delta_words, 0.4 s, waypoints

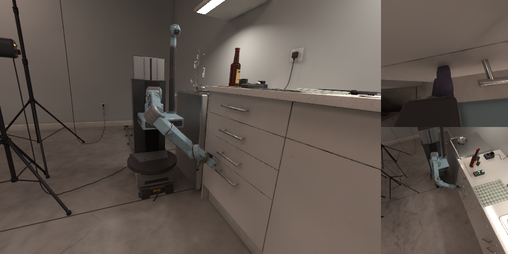R 189 523 1049, 75 57 34, 40 1 -91, 0. Camera 738, 1 25 97, 100 -5 0

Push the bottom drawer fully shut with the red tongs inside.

R left 16 up 2 near 7 open 1
